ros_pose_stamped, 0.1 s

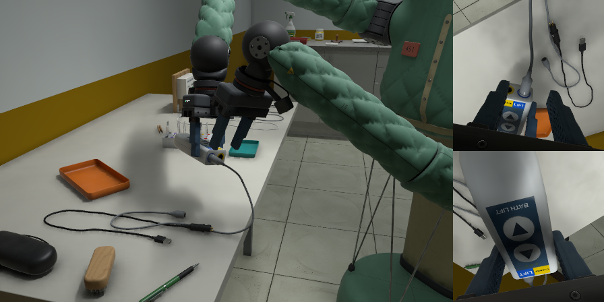R 871 51 129, 17 26 -95, -95 -22 -23, 55. L 861 122 170, 27 -25 -93, 95 21 22, 47. Camera 1202 807 444, -42 -84 -36, -89 45 0
right_pose: {position: {x: 0.8712, y: 0.0507, z: 0.1293}, orientation: {x: -0.779, y: 0.607, z: 0.014, w: 0.156}}
right_gripper: {position: 0.0547}
left_pose: {position: {x: 0.8610, y: 0.1218, z: 0.1703}, orientation: {x: 0.629, y: 0.754, z: -0.011, w: 0.187}}
left_gripper: {position: 0.0466}

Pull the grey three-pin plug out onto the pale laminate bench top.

right_pose: {position: {x: 0.8715, y: 0.0500, z: 0.1293}, orientation: {x: -0.780, y: 0.606, z: 0.013, w: 0.156}}
right_gripper: {position: 0.0445}
left_pose: {position: {x: 0.8619, y: 0.1187, z: 0.1699}, orientation: {x: 0.629, y: 0.754, z: -0.011, w: 0.188}}
